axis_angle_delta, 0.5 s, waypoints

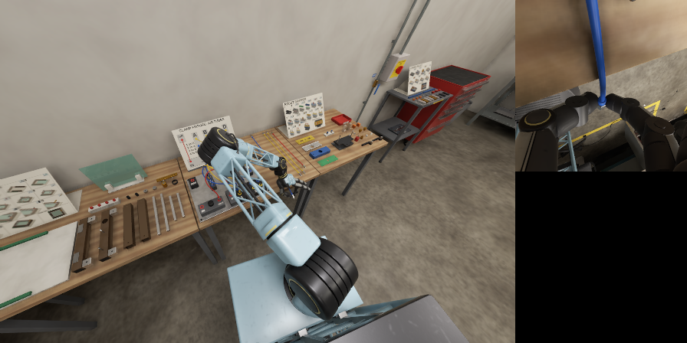R 580 -236 850, -28 -35 -89, -2 -93 37, 6, tips 0 -15 175, 30 114 166, 0 14 177, -30 114 166. Base. Head -17 49. Camera 15 180 1836, 63 -20 -75, -30 -96 0

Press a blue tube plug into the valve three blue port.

position: -0.3 0.0 1.3; rotation: 0.60 -0.50 0.62 2.4; gripper: 0.0; thumb: 0.0 2.1 -1.1; index: 0.0 -1.4 0.9; middle: 0.0 -3.4 -1.9; ring: 0.0 -1.4 0.9
base: 0.0 0.0 0.0
head: 0.1 0.0
